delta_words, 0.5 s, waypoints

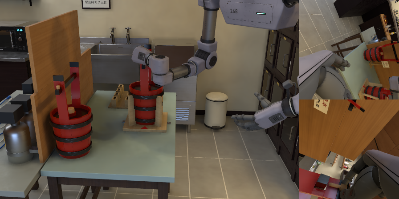R -39 379 1548, 10 12 99, -97 -21 12, 4, tips 15 27 125, 21 50 125, 5 44 65, -12 41 58, -27 37 55. L 340 434 1034, -39 8 92, 66 -67 34, 96, tips 15 12 123, 26 -105 124, 5 -106 125, -16 -106 122, -40 -102 103. Base. Camera 795, 0 37 93, 100 0 0

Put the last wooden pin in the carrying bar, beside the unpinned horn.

R right 1 down 8 away 2 tipnear 1 cw 1 close 4t502509498i499492497m500500501r500500500l500500500 L right 0t500500500i500500500m500500500
